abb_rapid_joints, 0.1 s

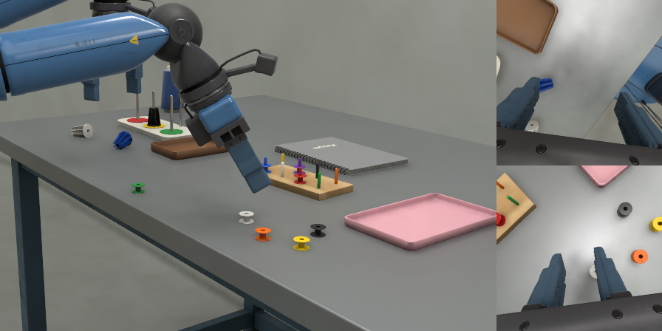R joints 8 6 94 -7 -71 -165, 575 -312 59, 46 -19 -87, -38 -93 0, 37. L joints -18 18 95 0 -113 133, 513 78 126, 1 0 -100, -90 -43 -1, 94. Torso joints 777. Camera 87 -1111 323, 49 83 -26, 86 -51 2
T_ROB_R: MoveAbsJ [8.0,6.2,93.8,-7.3,-70.8,-165.2], vmax, fine, tool0;
T_ROB_R: g_MoveTo 37.5;
T_ROB_L: MoveAbsJ [-17.6,18.0,95.4,0.0,-112.9,133.0], vmax, fine, tool0;
T_ROB_L: g_MoveTo 94.0;
Set_torso [777.0];

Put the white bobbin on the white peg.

T_ROB_R: MoveAbsJ [9.4,4.0,94.0,-7.7,-69.0,-164.4], vmax, fine, tool0;
T_ROB_L: MoveAbsJ [-17.6,18.0,95.3,0.0,-112.9,133.0], vmax, fine, tool0;
